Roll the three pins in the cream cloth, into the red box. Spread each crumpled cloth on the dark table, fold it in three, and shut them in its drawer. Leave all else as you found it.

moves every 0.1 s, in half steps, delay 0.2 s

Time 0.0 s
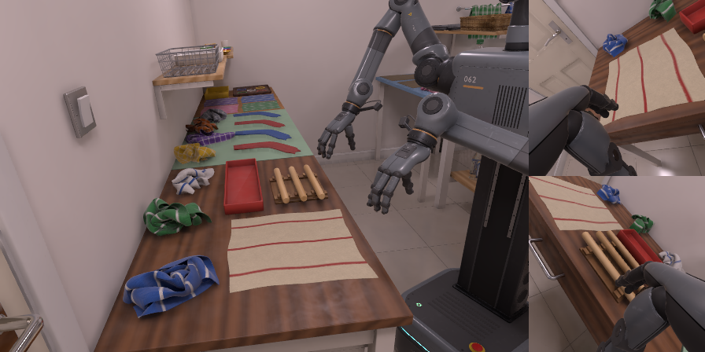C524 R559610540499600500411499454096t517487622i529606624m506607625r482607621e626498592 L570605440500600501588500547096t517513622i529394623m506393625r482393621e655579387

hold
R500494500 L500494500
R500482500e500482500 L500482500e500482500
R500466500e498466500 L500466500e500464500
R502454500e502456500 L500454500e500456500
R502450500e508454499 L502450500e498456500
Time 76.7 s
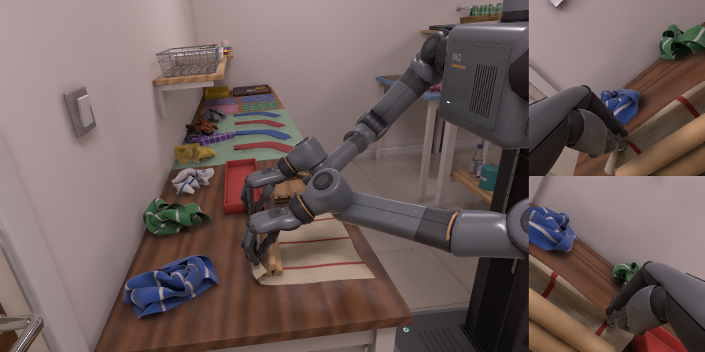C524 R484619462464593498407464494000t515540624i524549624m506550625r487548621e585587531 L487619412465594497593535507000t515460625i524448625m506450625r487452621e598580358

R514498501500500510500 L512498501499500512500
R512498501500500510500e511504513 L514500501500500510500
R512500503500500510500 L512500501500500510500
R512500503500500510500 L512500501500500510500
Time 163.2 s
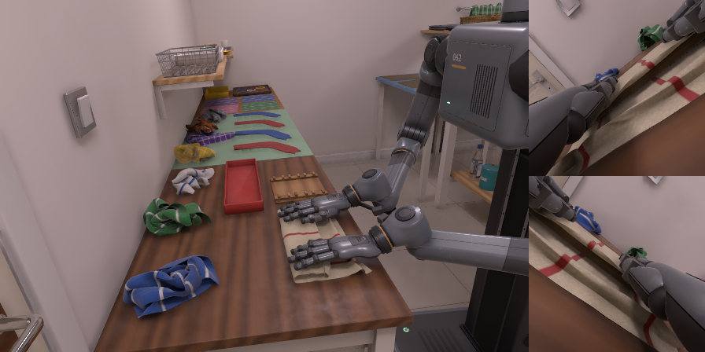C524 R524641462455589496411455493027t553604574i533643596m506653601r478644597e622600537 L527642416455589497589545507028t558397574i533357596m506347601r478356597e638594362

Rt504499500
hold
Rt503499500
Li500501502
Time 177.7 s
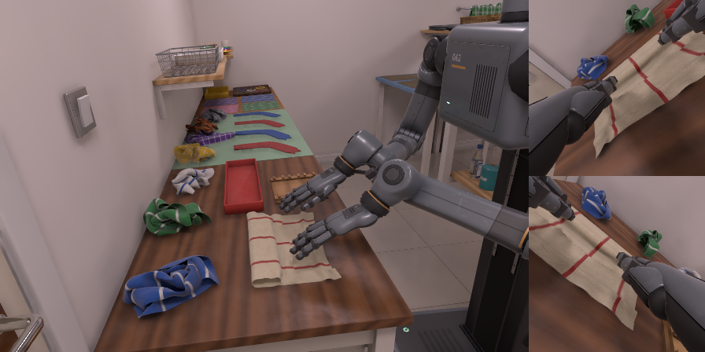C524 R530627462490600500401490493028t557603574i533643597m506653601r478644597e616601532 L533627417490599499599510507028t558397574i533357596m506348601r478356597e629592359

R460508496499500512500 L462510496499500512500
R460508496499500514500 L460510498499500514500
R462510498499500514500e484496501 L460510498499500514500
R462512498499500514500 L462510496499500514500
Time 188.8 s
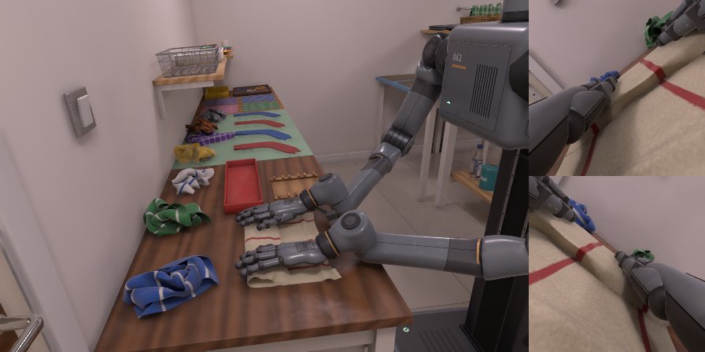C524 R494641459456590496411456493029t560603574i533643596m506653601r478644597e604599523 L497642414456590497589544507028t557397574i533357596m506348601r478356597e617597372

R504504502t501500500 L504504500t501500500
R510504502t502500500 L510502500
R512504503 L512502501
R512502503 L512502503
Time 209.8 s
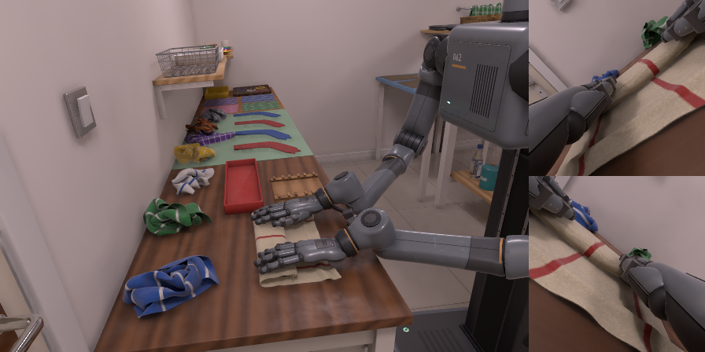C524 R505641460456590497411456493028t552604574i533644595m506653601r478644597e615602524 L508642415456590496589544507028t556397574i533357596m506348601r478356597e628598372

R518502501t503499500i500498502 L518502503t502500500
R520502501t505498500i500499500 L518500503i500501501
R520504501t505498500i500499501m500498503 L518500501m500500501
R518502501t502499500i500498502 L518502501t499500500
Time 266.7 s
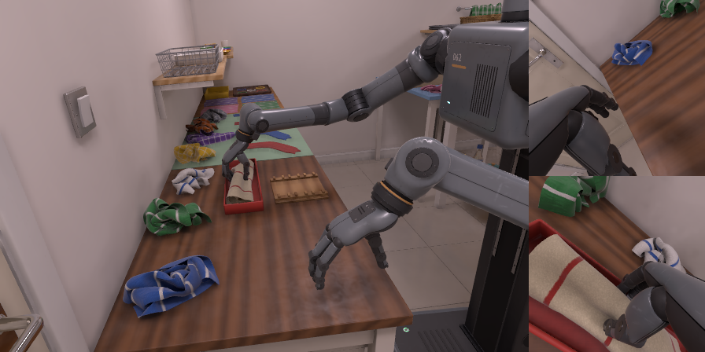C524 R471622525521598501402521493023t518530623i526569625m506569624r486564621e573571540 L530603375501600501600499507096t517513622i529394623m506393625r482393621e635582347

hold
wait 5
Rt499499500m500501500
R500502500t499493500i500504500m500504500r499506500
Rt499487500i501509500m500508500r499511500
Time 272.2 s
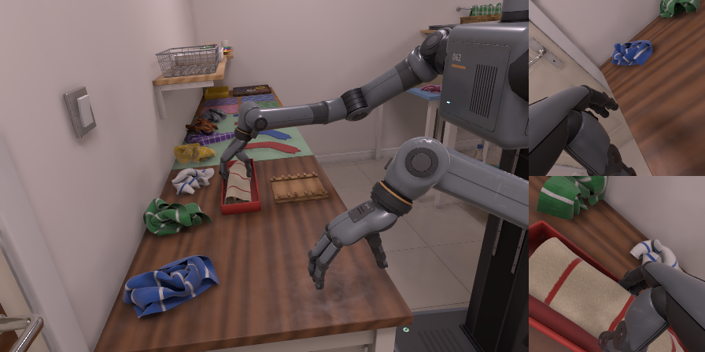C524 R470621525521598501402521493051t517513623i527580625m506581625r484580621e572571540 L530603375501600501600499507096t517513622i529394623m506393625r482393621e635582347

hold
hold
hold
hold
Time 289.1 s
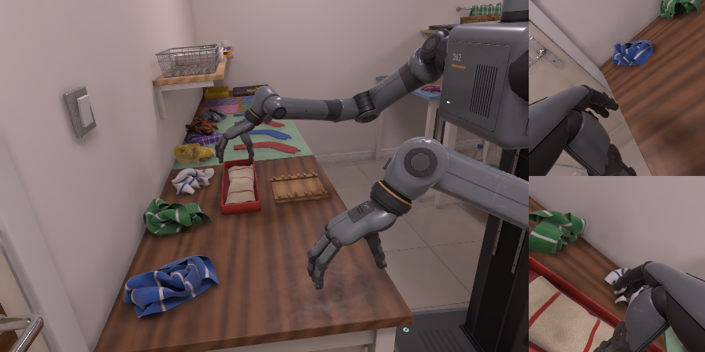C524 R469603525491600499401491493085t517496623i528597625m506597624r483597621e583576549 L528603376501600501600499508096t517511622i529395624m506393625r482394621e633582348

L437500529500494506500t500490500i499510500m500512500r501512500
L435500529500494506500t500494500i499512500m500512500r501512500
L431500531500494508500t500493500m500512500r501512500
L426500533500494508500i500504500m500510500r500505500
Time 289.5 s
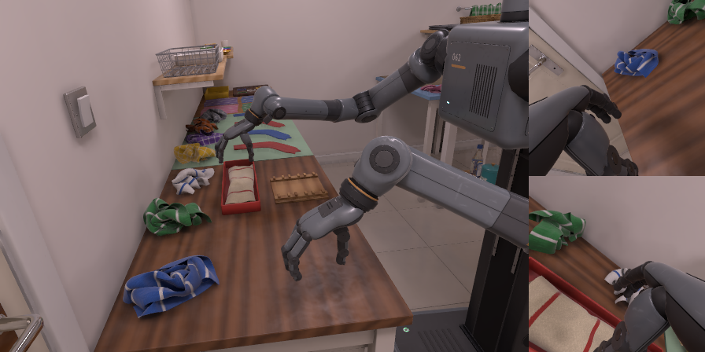C524 R469604525491600499401491493085t517496623i528597625m506597624r483597621e583576549 L515603382497600501599502511066t517493624i527413625m506408625r483409621e621584351

L424500533500492506500i500502500m500505500r500505500
L424500533500492508500t500497500i500501500m500503500
L425502531500494508500i500503500m500501500
L425504531500494508500t500490499i500506499m500503499
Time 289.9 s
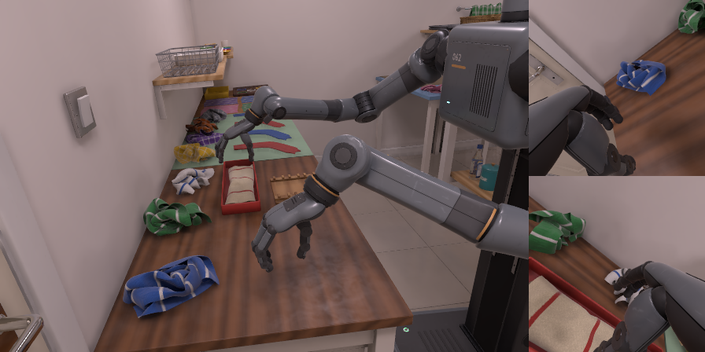C524 R469604525491600499401491493085t517496623i528597625m506597624r483597621e583576549 L500603389493600500598507516049t517487624i526422625m506421625r484420621e606585358

L427510531500494506500t500499500i500501500m500501500
L429516529500494506500i500497500
L431522525500494506500
L435528525502494506500i500498500m500499500
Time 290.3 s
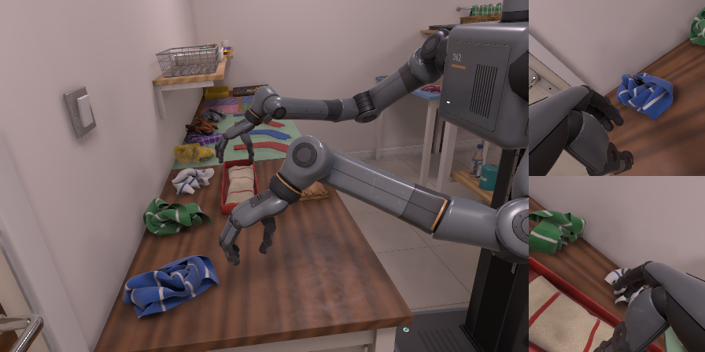C524 R469603525491600499401491493085t517496623i528597625m506597624r483597621e583576549 L483604396489599499597511521039t517480623i526426624m506423624r485422621e593583367

L439530521502494506500
L443532519500494506500
L449530518500496506500
L457526514502496506500
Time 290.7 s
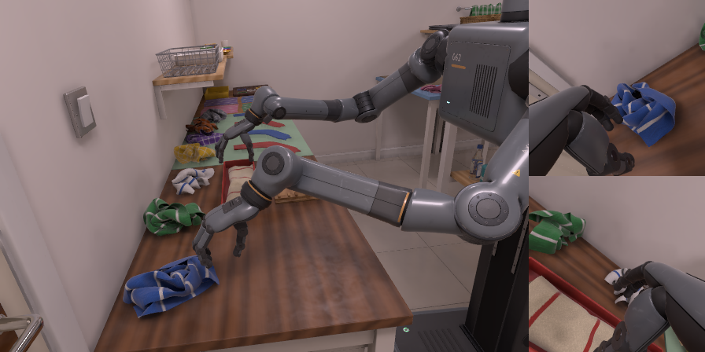C524 R469604525491600499401491493085t517496623i528597625m506597624r483597621e583576549 L469610402486599499596514525045t517484624i526422625m506422624r485422621e583580377

L476516507
hold
hold
hold
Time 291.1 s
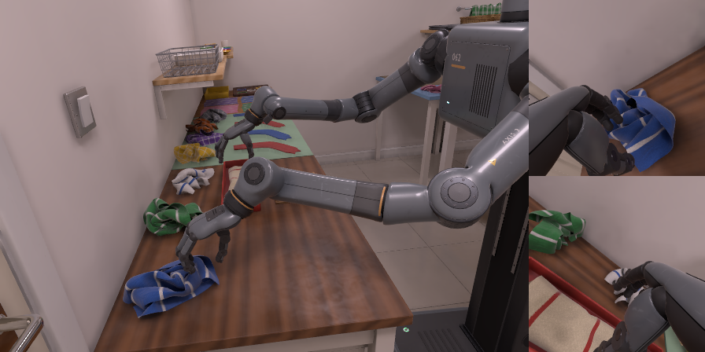C524 R469604525491600499401491493085t517496623i528597625m506597624r483597621e583576549 L460615405483599499595517528045t517484624i526422625m506422624r485422621e577577384

hold
hold
L500502500
L500508500
L500512500
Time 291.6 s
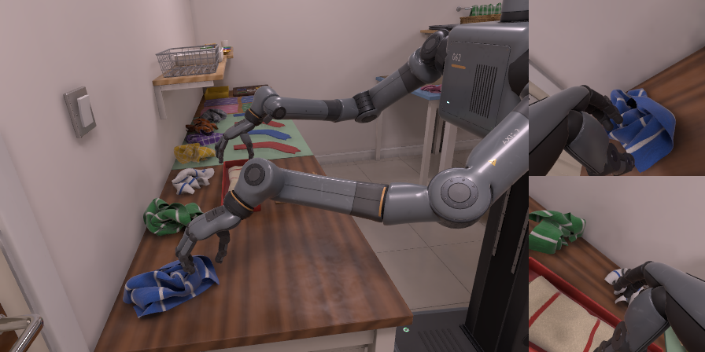C524 R469604525491600499401491493085t517496623i528597625m506597624r483597621e583576549 L460615405482598499595517528045t517484624i526422625m506422624r485422621e578577384

L500512500
L500510500
L500510500
L500512498
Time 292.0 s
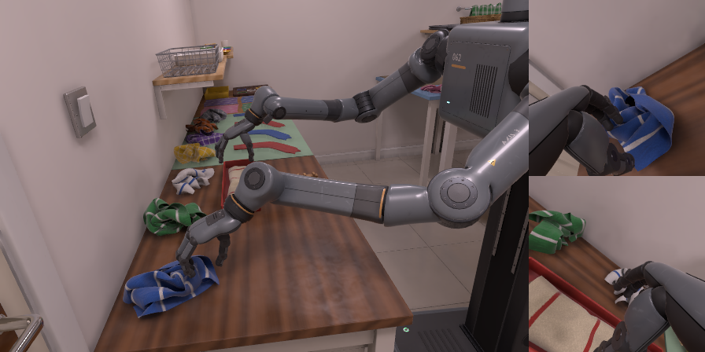C524 R469604525491600499401491493085t517496623i528597625m506597624r483597621e583576549 L459618405482598499595517528045t517484624i526422625m506422624r485422621e578577384

L500512498
L500510500
L500510500
L500512500
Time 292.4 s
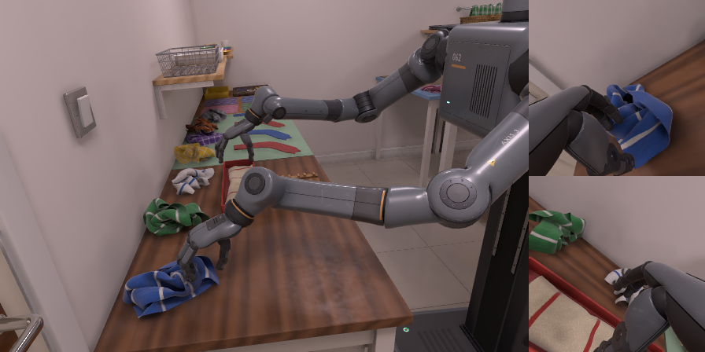C524 R469604525491600499401491493085t517496623i528597625m506597624r483597621e583576549 L459620405483598499595517528045t517484624i526422625m506422624r485422621e578578385

L500512498
L500510498
L500510500
L500510500
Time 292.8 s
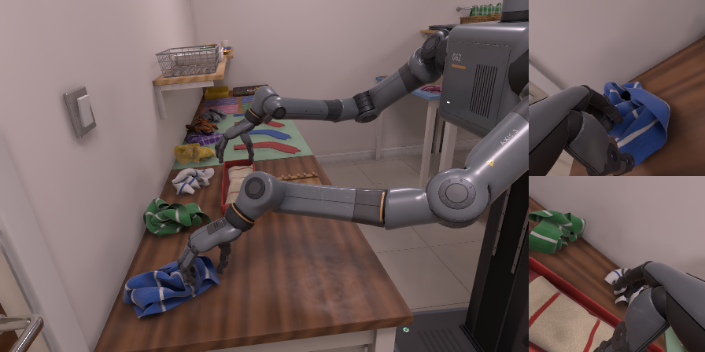C524 R469604525491600499401491493085t517496623i528597625m506597624r483597621e583576549 L459623404483598499595517528045t517484624i526422625m506422624r485422621e578578385

L500512500
L500512500e496496498
L498510500
L498510498
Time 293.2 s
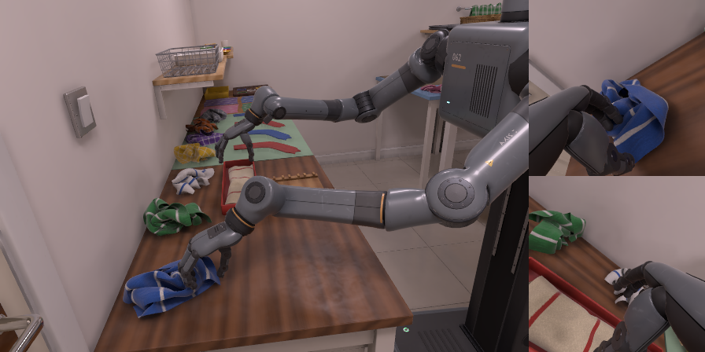C524 R469604525491600499401491493085t517496623i528597625m506597624r483597621e583576549 L459625404483598499595517528045t517484624i526422625m506422624r485422621e578578386

L500512498
L500510500
hold
hold
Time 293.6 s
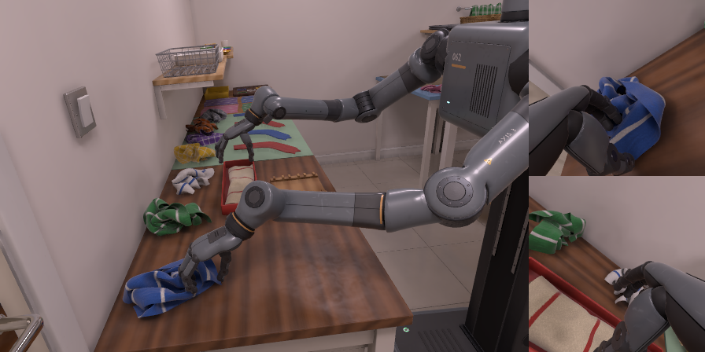C524 R469604525491600499401491493085t517496623i528597625m506597624r483597621e583575549 L459628404483598499595517528045t517484624i526422625m506422624r485422621e578578386

hold
hold
hold
L500498500
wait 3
Lt500495500i500504500m500504500r500504500
Li500505500m500505500r500505500
Lt500495500i500505500m500505500r500505500
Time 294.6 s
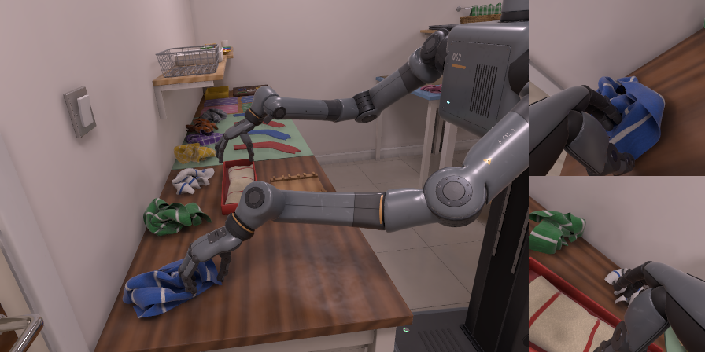C524 R469604525491600499401491493085t517496623i528597625m506597624r483597621e583575549 L459628404482598499595517528045t517484624i526423625m506422624r485422621e578578386

Lt500496500i500505500m500505500r500505500
Lt500496500i500505500m500505500r500505500
Lt500496500i500505500m500505500r500505500
Lt500496500i500505500m500505500r500505500
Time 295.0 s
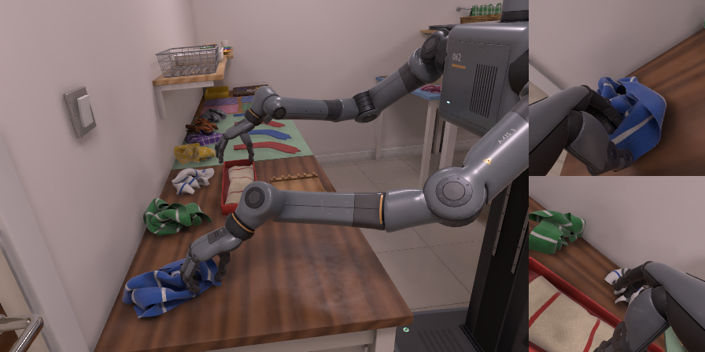C524 R469604525491600499401491493085t517496623i528597625m506597624r483597621e583575549 L459628404482598499595517528032t517478624i526429625m506429624r485429621e578578386

Lt500495500i500505500m500505500r500505500
Lt500495500i500505500m500505500r500505500
Lt500495500i500505500m500505500r500505500
Lt500495500i499505500m500505500r500505500
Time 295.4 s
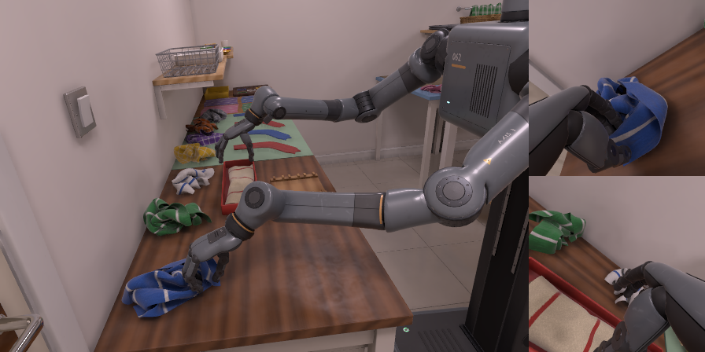C524 R469604525491600499401491493085t517496623i528597625m506597624r483597621e583575549 L459628404482598499595517528022t517473624i525435625m506435624r486434621e578578386

Lt500495500i499505500m500505500r500505500
Lt500495500i499506500m500505500r500505500
Lt500494500i499506500m500505500r500505500
Lt500494500i499506500m500505500r500505500
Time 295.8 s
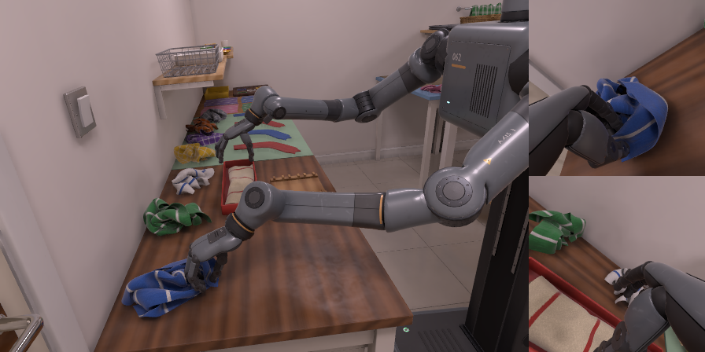C524 R469604525491600499401491493085t517496623i528597625m506597624r483597621e583575549 L459628404482598499595517528009t517467624i525441625m506442625r486441621e578578386

Lt500494500i499507500m500505500r500505500
Lt500493499i499507498m500506499r500505500
Lt500491499m500506499r500505500
Lt501487496i499507497m500503498r500504500
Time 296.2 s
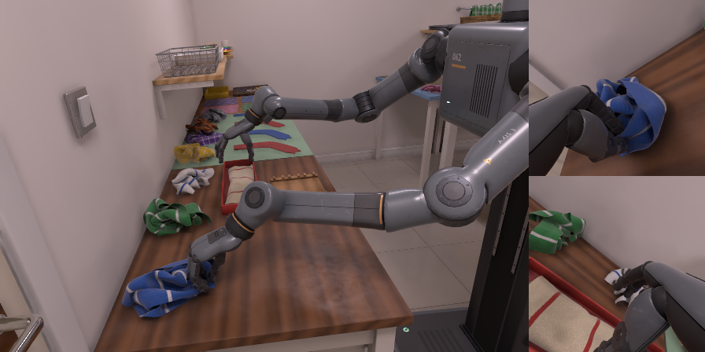C524 R469604525491600499401491493085t517496623i528597625m506597624r483597621e583575549 L459628404482598499595517528000t517463625i524446626m506447625r487448621e578578386

Lt503475492i499513495m500507497
Lt504466486i498518492m500510495
Lt504465485
Li498519491
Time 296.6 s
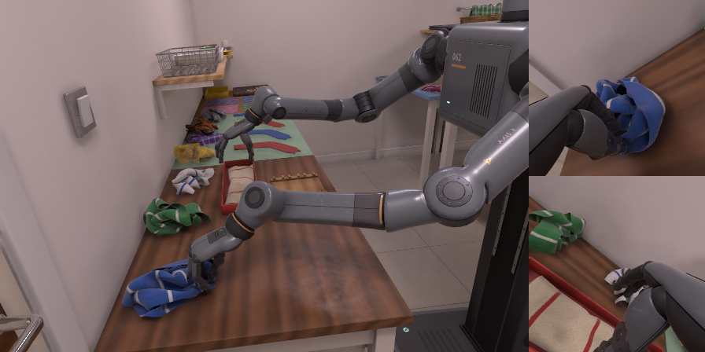C524 R469604525491600499401491493085t517496623i528597625m506597624r483597621e583575549 L459628404482598499595517528000t516464625i524449625m506449625r487452621e578578386

hold
hold
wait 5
R506492498494500498500t500506500i500496500m500495500r500497500 L504480500
R512484497486500493500t500507500i500495500r500496500 L508462500500500498500
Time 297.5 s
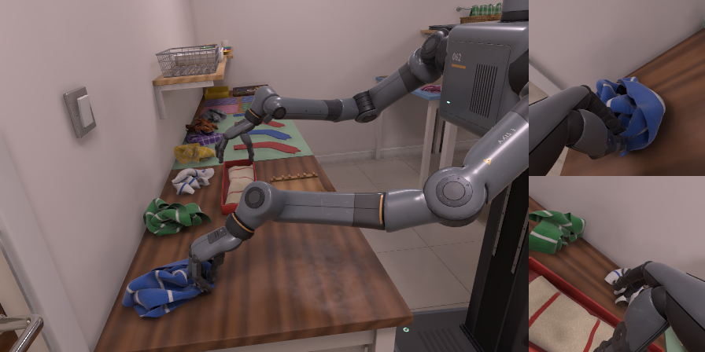C524 R469604525491600499401491493085t517496623i528597625m506597624r483597621e583575549 L459628404482598499595517528000t516462625i524447626m506449625r487452621e578578386

R516478497484498493500t500506500i500495500m500495500r500496500 L510450500
R518478495482498493500t500504500i500498500m500499500r500496500 L510446502
R520478495480500491500t500512500i500494500m500496500 L512444505
R520478495478500491500t500501500i500498500m500498500 L514440503
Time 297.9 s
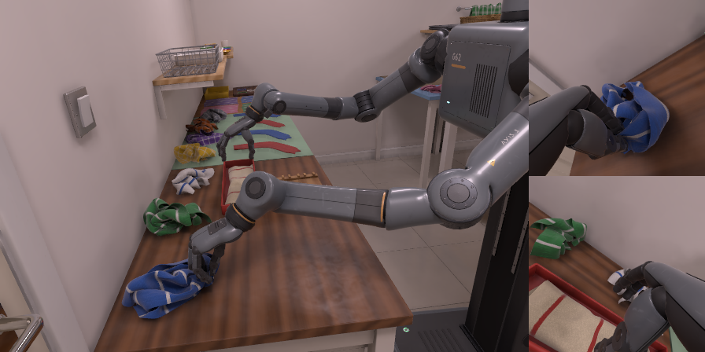C524 R471601524494599492400494493074t517502623i528592625m506592624r483593621e584575550 L460621404483599499595517528000t516462625i524447626m506449625r487452621e578578384

R522478493478500493500 L516438503
R525478489476500493500 L518436505
R527480487474500495500i500501500 L520436507
R529484487474498497500 L520434507498502500500e499492482
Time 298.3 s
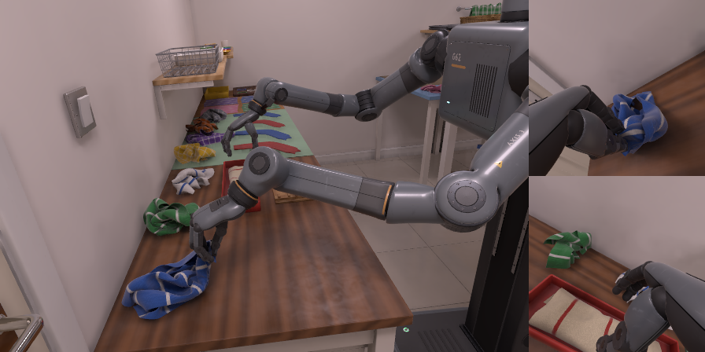C524 R476596522500597476400498493067t517506623i527589625m506590624r483591621e586575552 L463608405483599499595517528000t516462625i524447626m506449625r487452621e579577381

R531484485472500497500 L524434509498502504500e501494480
R531484483470500497500 L530434511498502506500
R533486479470500497500 L534434512500504508500
R535488478468500499500e532520501 L537434514498506510500
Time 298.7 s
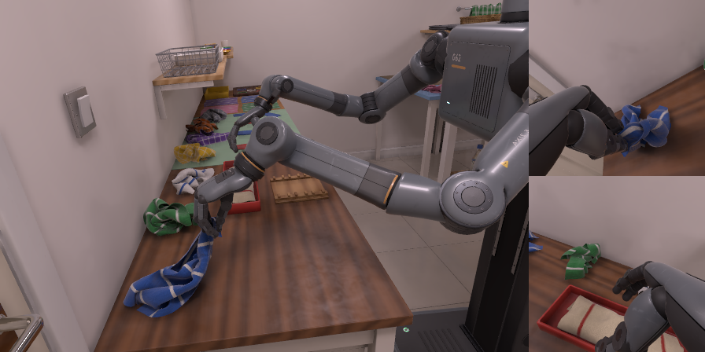C524 R482592518503591458400500493069t517504623i527590625m506590624r483591621e590578553 L467594407482598498595518527000t516462625i524447626m506449625r487452621e579576377

R537488476468500499500 L539434516497506512500
R537488474466500496500 L541434518497506514500
R535490472466500496500 L541434518497506514500
R533492469468500499500 L541436516497506514500
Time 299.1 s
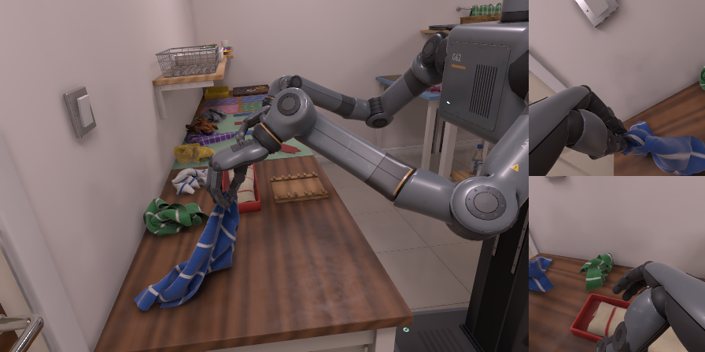C524 R490589513504578438400500493069t517504623i527590625m506590624r483591621e597583553 L475579410474597497594526523000t516462625i524447626m506449625r487452621e582577374

R533494469468500499500 L539436516497508514500
R531494469468500497500 L537434516495508514500
R529494469468500497500 L535434516495506512500e496490490
R527496469468500497500 L533436514497504512500e494486492
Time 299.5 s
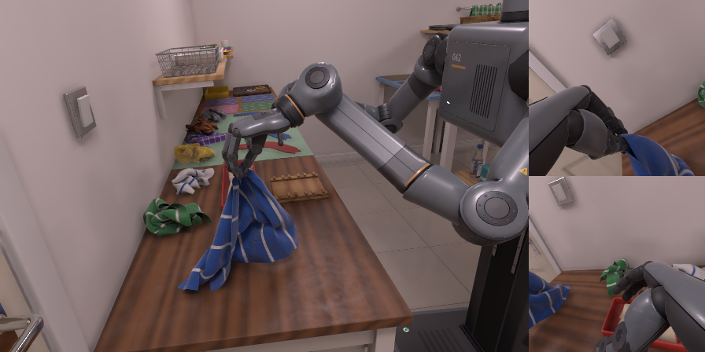C524 R497586506505561421400499493069t517504623i527590625m506590624r483591621e604589549 L483565413463593497591537518000t516462625i524447626m506449625r487452621e584578372

R526498467470500499500 L531438513498504510500e492488494
R524498467470500499500 L532438511498504510500
R522498467472500497500 L530440511498504508500
R522498467472500499500 L528442511498504508500
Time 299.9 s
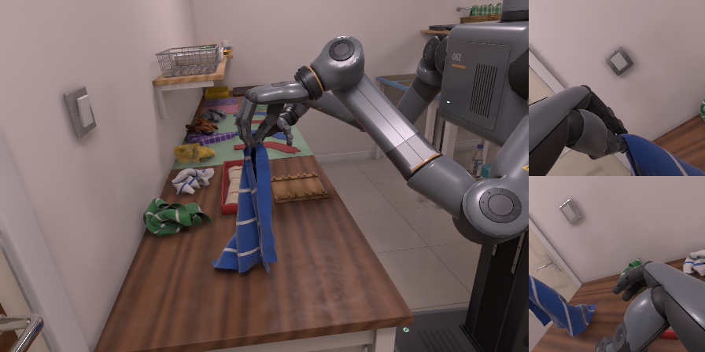C524 R503584499506541409400500493069t517504623i527590625m506590624r483591621e611594543 L490551416455589496588545513000t516462625i524447626m506449625r487452621e583576370

R520500467474498499500 L526446511498504508500
R517500469476500499500 L526448511498504508500
R517500469476500497500 L524450509498504508500
R517502471478500497500 L522454507498504506500
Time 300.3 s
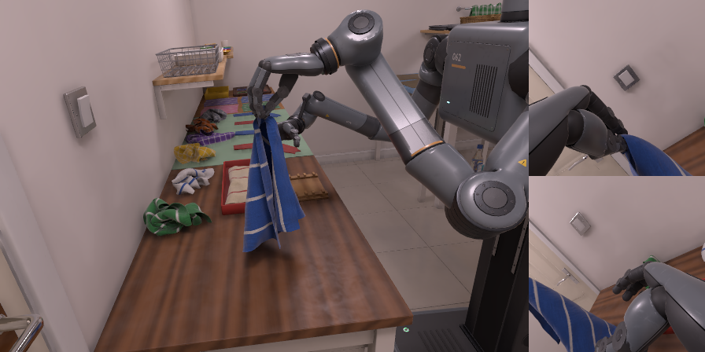C524 R507584492507523403400500493069t517504623i527590625m506590624r483591621e616599537 L496540418450586496586550510000t516462625i524447626m506449625r487452621e580573370

R513502473480500499500 L520456507498502506500
R511502474482500499500 L518462507498502506500
R507502484 L510478506
hold
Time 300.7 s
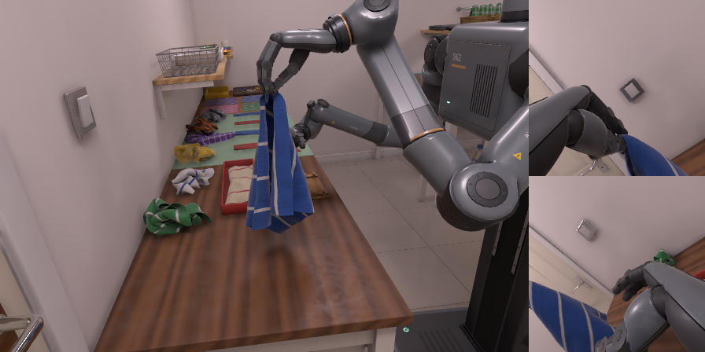C524 R511583486507506400400500493069t517504623i527590625m506590624r483591621e621601530 L500529420445583496583555507000t516462625i524447626m506449625r487452621e577569371

L500500500
hold
hold
hold
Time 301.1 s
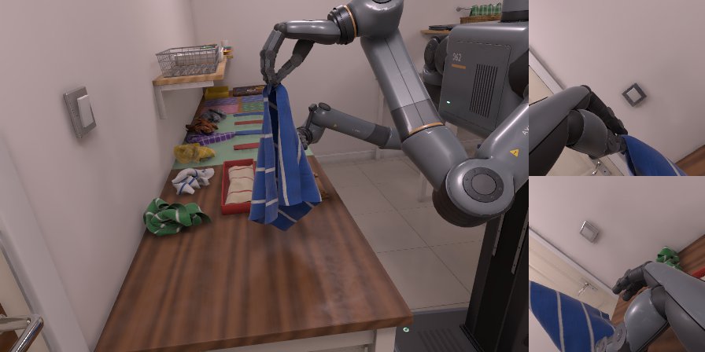C524 R512583483507500400400500493069t517504623i527590625m506590624r483591621e622602528 L502525421443582496582557506000t516462625i524447626m506449625r487452621e576568372

hold
hold
hold
hold
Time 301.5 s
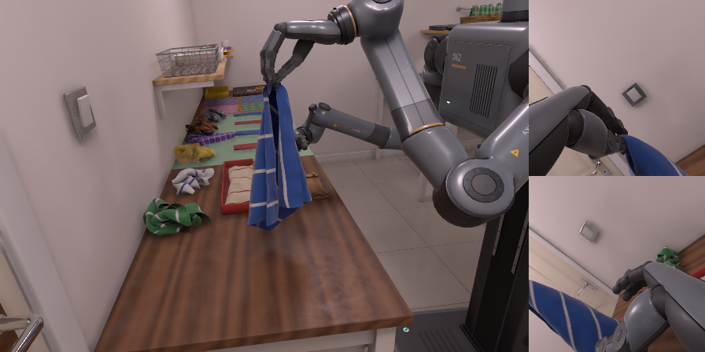C524 R512583483507500400400500493069t517504623i527590625m506590624r483591621e622602528 L502525421443582496582557506000t516462625i524447626m506449625r487452621e576568372

hold
hold
hold
hold
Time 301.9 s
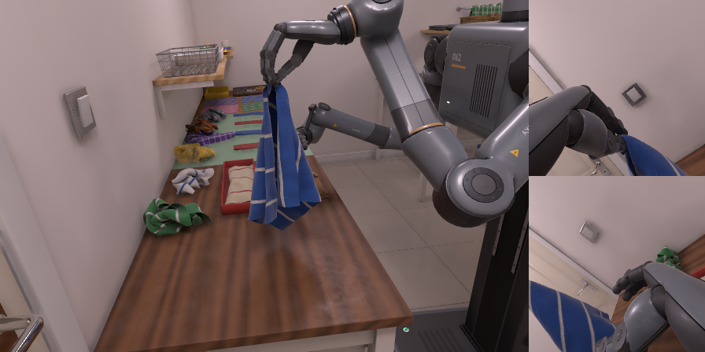C524 R512583483507500400400500493069t517504623i527590625m506590624r483591621e622602528 L502525421443582496582557506000t516462625i524447626m506449625r487452621e576568372

hold
hold
hold
hold
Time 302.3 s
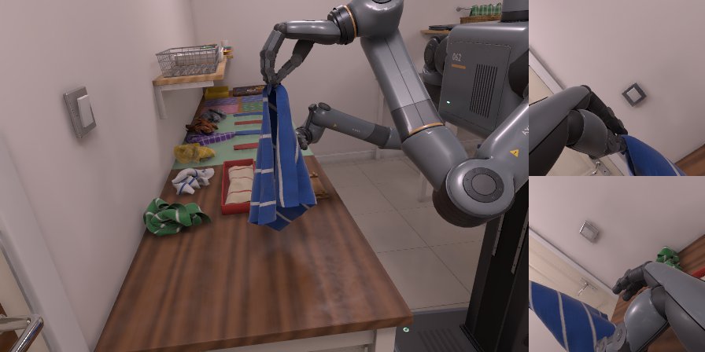C524 R512583483507500400400500493069t517504623i527590625m506590624r483591621e622602528 L502525421443582496582557506000t516462625i524447626m506449625r487452621e576568372

hold
hold
hold
hold
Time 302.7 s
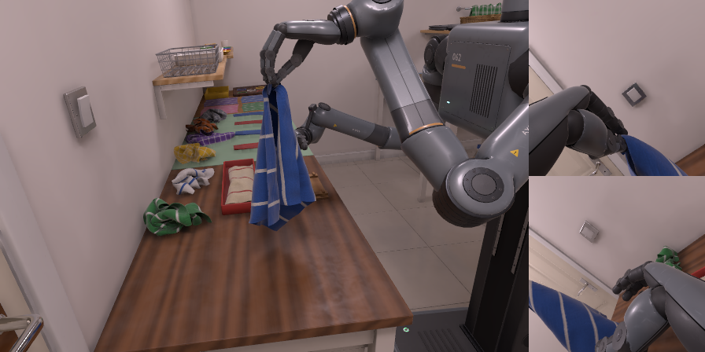C524 R512583483507500400400500493069t517504623i527590625m506590624r483591621e622602528 L502525421443582496582557506000t516462625i524447626m506449625r487452621e576568372

hold
hold
hold
hold
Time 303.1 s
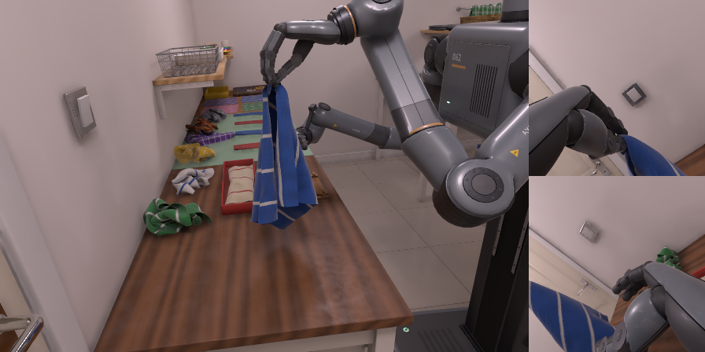C524 R512583483507500400400500493069t517504623i527590625m506590624r483591621e622602528 L502525421443582496582557506000t516462625i524447626m506449625r487452621e576568372

hold
hold
hold
hold
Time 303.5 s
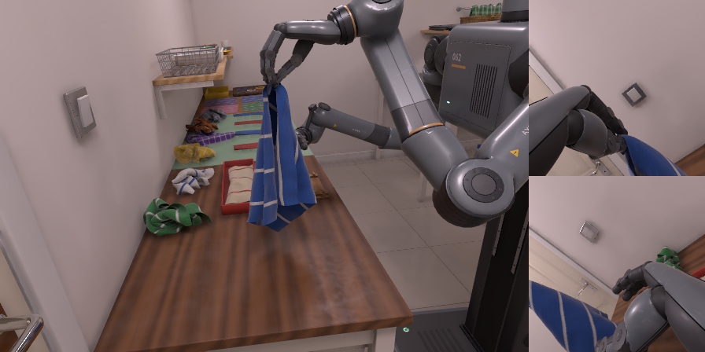C524 R512583483507500400400500493069t517504623i527590625m506590624r483591621e622602528 L502525421443582496582557506000t516462625i524447626m506449625r487452621e576568372

hold
hold
hold
hold
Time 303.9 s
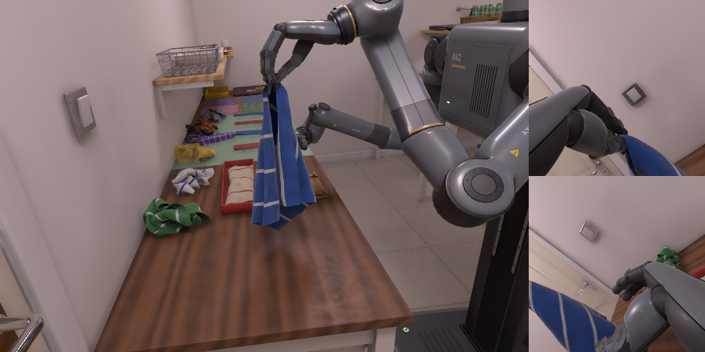C524 R512583483507500400400500493069t517504623i527590625m506590624r483591621e622602528 L502525421443582496582557506000t516462625i524447626m506449625r487452621e576568372

hold
hold
hold
hold
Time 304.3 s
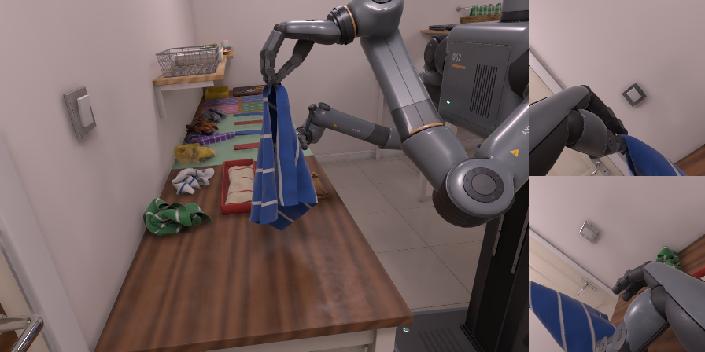C524 R512583483507500400400500493069t517504623i527590625m506590624r483591621e622602528 L502525421443582496582557506000t516462625i524447626m506449625r487452621e576568372

hold
hold
hold
hold
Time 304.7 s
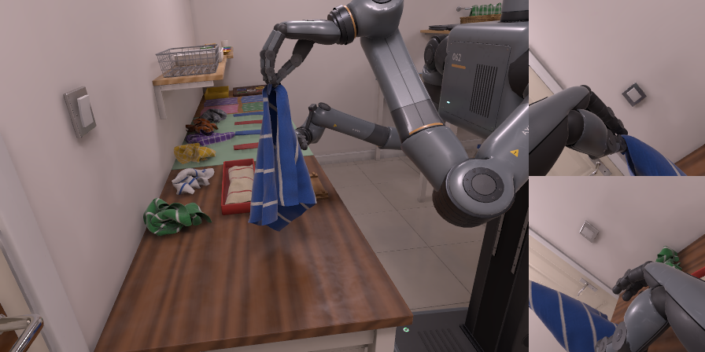C524 R512583483507500400400500493069t517504623i527590625m506590624r483591621e622602528 L502525421443582496582557506000t516462625i524447626m506449625r487452621e576568372

hold
hold
hold
hold
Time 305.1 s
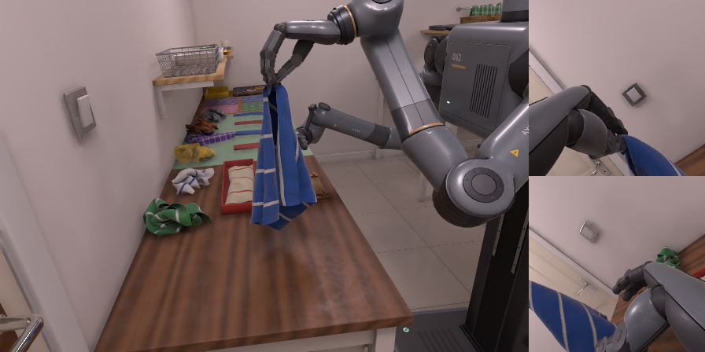C524 R512583483507500400400500493069t517504623i527590625m506590624r483591621e622602528 L502525421443582496582557506000t516462625i524447626m506449625r487452621e576568372

hold
hold
hold
hold
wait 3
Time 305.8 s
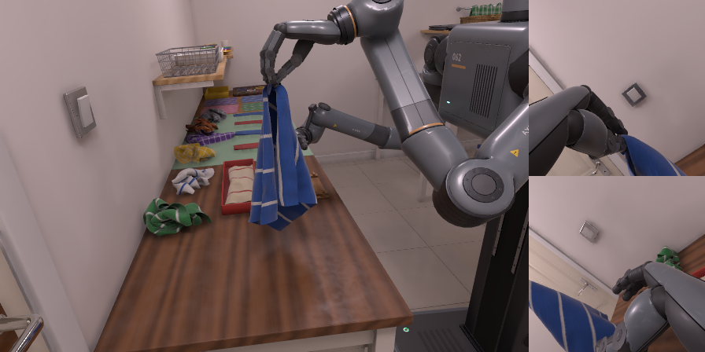C524 R512583483507500400400500493069t517504623i527590625m506590624r483591621e622602528 L502525421443582496582557506000t516462625i524447626m506449625r487452621e576568372

hold
hold
hold
hold
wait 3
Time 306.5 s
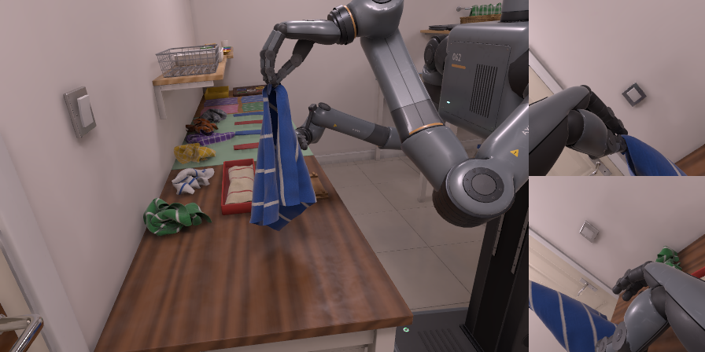C524 R512583483507500400400500493069t517504623i527590625m506590624r483591621e622602528 L502525421443582496582557506000t516462625i524447626m506449625r487452621e576568372

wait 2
R500498500e499496518
Re502486550
Re503476574
Re498470578
